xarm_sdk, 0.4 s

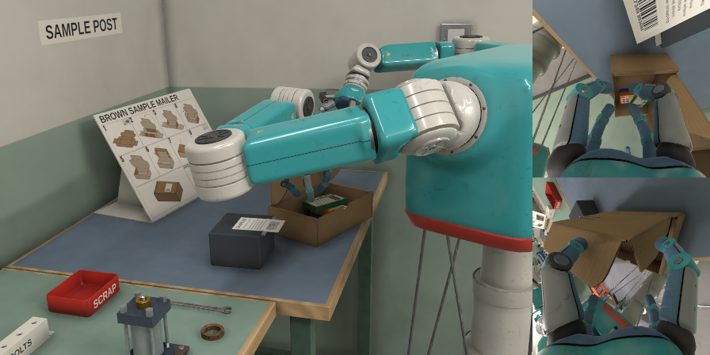R 456 -49 204, -14 64 -76, -70 -61 -38, 113, tips 0 -63 123, 64 0 124, 0 63 123, -63 0 123. L 369 168 137, 14 -36 -92, 67 72 -18, 33, tips 0 23 123, 24 0 123, 0 -24 123, -24 0 123. Base. Camera -445 1093 554, 68 -67 -30, -71 -70 -4
right.set_servo_cartesian([455.9, -49.2, 203.5, -153.1, 31.8, -34.1])
right.set_gripper_position(762)
right.move_thumb(0.0, -63.2, 123.0)
right.move_index(63.7, 0.0, 123.5)
right.move_middle(0.0, 63.2, 123.4)
right.move_ring(-63.4, 0.0, 123.4)
left.set_servo_cartesian([369.3, 167.6, 137.1, -169.0, 19.7, 140.9])
left.set_gripper_position(225)
left.move_thumb(0.0, 23.3, 123.2)
left.move_index(24.0, 0.0, 123.2)
left.move_middle(0.0, -23.5, 122.9)
left.move_ring(-23.6, 0.0, 122.9)
base.move(0.0, 0.0, 0.0)

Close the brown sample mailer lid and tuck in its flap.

right.set_servo_cartesian([454.6, -49.1, 202.3, -153.3, 32.9, -33.6])
right.set_gripper_position(770)
right.move_thumb(0.0, -63.8, 123.4)
right.move_index(63.5, 0.0, 123.3)
right.move_middle(0.0, 64.1, 123.3)
right.move_ring(-63.4, 0.0, 123.2)
left.set_servo_cartesian([408.7, 190.4, 134.8, -163.4, 34.1, 143.7])
left.move_thumb(0.0, 22.8, 122.7)
left.move_index(23.9, 0.0, 123.3)
left.move_middle(0.0, -24.1, 122.5)
left.move_ring(-23.2, 0.0, 123.2)
base.move(-0.1, 0.0, 0.0)
